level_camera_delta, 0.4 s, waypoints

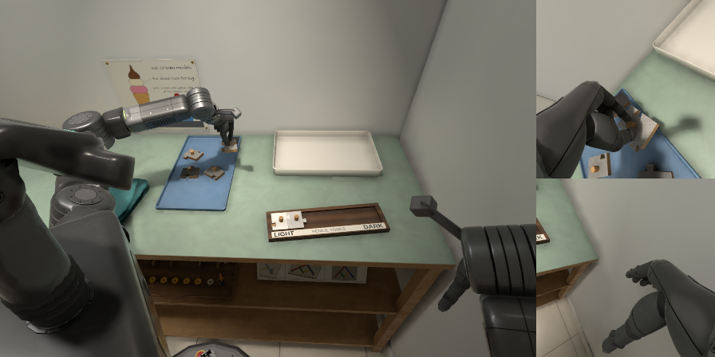R 310 457 218, 0 100 0, 85 0 53, 96, tips 15 -12 123, 21 106 124, 4 106 125, -13 107 122, -28 104 102. L -163 593 831, 0 100 -1, -30 -2 -95, 1, tips 15 -35 125, 16 -58 126, 6 -44 66, -10 -41 59, -22 -40 53. Base. Camera 693, -2 69 73, 100 3 0

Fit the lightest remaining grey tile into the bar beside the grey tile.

R500500500500500500500 L567496425498592499499t501493498i501507498m500500500r500500500l501500500 B500500500
